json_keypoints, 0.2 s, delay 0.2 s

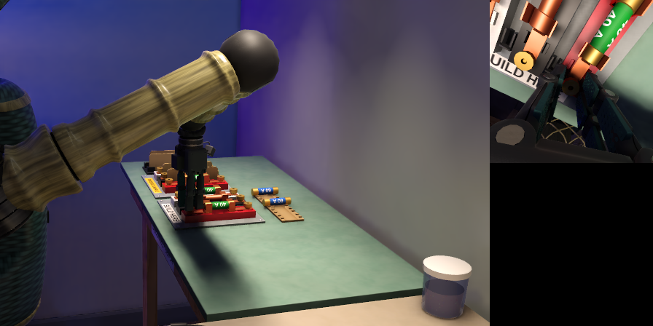R 599 185 59, 0 -1 -100, 14 -99 1, 26. Base. Camera -19 -1398 621, 42 87 -26, 90 -43 3
{"arm": {"points": [598.3, 186.3, 178.6, 595.7, 207.8, 58.4, 602.0, 162.5, 58.8]}, "base": [0.0, 0.0, 0.000]}

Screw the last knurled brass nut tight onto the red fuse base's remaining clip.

{"arm": {"points": [597.4, 186.6, 178.7, 578.7, 198.3, 58.5, 617.0, 173.4, 58.8]}, "base": [0.1, 0.0, 0.000]}
